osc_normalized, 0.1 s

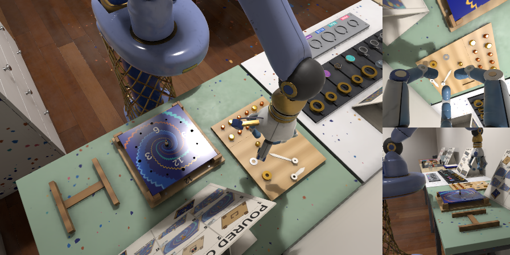R 588 29 137, 0 1 -100, -54 84 1, 34, tips 0 -25 133, 21 13 132, -22 12 132. Base. Camera 720 -294 715, -41 29 -86, 55 83 1

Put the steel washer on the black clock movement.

[0.004, 0.004, -0.115, 0.000, 0.000, 0.000, 0.51, 0.000, 0.000, 0.000, 0.000, 0.000, 0.000, 0.000, 0.000, 0.000, 0.000, 0.000, 0.000]
